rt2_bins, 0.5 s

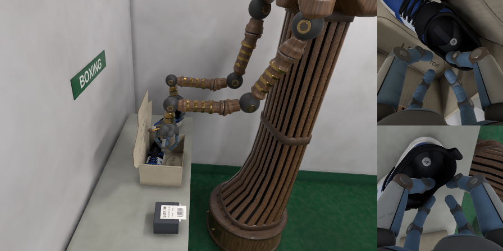R 517 -335 889, -18 5 -98, -55 83 14, 36, tips 0 -27 179, 28 0 179, 0 28 179, -28 0 179. L 651 39 911, 7 -6 -100, 93 -37 9, 38, tips 0 30 179, 33 0 179, 0 -28 179, -28 0 179. Base. Camera 811 1290 1827, -19 -83 -52, -98 19 6

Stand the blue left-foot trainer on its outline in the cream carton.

0 128 129 114 128 128 128 231 128 133 128 121 128 128 128 122 128 134 128 128 121 156 205 131 119 97 207 128 128 128 125 128 128 128 128 128 128 128 128 128 128 128
